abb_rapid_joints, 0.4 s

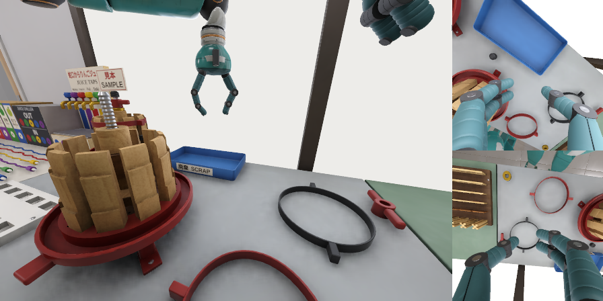R joints 117 37 -72 92 112 -97 -35, 398 17 314, 0 0 -100, -46 89 0, 27, tips 0 -23 145, 12 22 146, -12 21 146. L joints 94 76 -75 87 -79 92 -7, 502 347 220, 0 1 -100, 77 -63 -1, 44, tips 0 31 145, 12 -30 147, -12 -31 146. Torso joints 479. Base. Head 38 20. Camera 182 57 254, 74 58 -34, 61 -79 0
T_ROB_R: MoveAbsJ [117.4,37.3,-71.5,91.5,112.4,-96.7,-35.5], vmax, fine, tool0;
T_ROB_R: g_MoveTo 27.1;
T_ROB_R: Set_thumb [0.0,-22.7,145.2];
T_ROB_R: Set_index [11.5,21.7,146.2];
T_ROB_R: Set_middle [-11.5,21.3,146.1];
T_ROB_L: MoveAbsJ [94.1,76.1,-74.8,87.4,-78.6,92.4,-7.2], vmax, fine, tool0;
T_ROB_L: g_MoveTo 44.5;
T_ROB_L: Set_thumb [0.0,31.2,145.1];
T_ROB_L: Set_index [11.5,-30.3,146.5];
T_ROB_L: Set_middle [-11.5,-30.6,146.3];
Set_torso [478.5];
Set_base [0.0,0.0,0.0];
Set_head [37.9,19.8];

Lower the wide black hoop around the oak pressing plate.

T_ROB_R: MoveAbsJ [117.4,37.3,-71.5,91.5,112.4,-96.7,-35.4], vmax, fine, tool0;
T_ROB_R: g_MoveTo 27.6;
T_ROB_R: Set_thumb [0.0,-23.0,145.3];
T_ROB_R: Set_index [11.5,21.9,146.1];
T_ROB_R: Set_middle [-11.5,21.6,146.2];
T_ROB_L: MoveAbsJ [94.0,76.3,-74.8,87.6,-78.6,92.3,-7.1], vmax, fine, tool0;
T_ROB_L: Set_index [11.5,-30.3,146.2];
T_ROB_L: Set_middle [-11.5,-30.7,146.2];
Set_base [-0.2,1.5,-3.0];
